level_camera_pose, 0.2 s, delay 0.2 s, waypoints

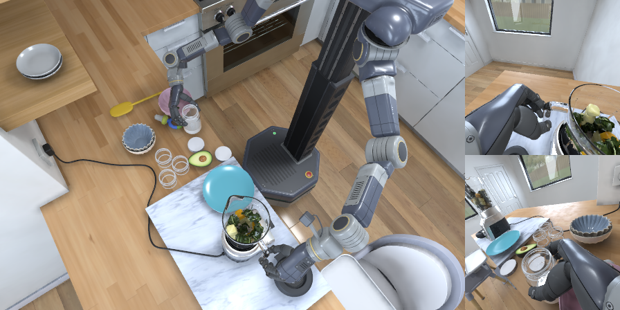R -137 1122 732, 67 57 -48, -59 1 -81, 70, tips 16 5 125, 21 89 126, 4 91 125, -13 89 122, -28 88 109. L 119 893 133, -54 79 29, 47 0 88, 13, tips 15 -27 125, 21 -57 126, 4 -53 126, -12 -53 122, -28 -55 109. Camera 1210, 3 90 44, 100 -3 0
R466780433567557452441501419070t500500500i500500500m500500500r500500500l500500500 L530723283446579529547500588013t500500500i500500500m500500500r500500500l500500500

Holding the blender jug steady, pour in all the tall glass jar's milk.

R466770433566557451441500419054t501533495i499482499m501489499r500495500l500498500 L529724283446579529547500588000t501484496i499509497m500501498r500504500l500504500
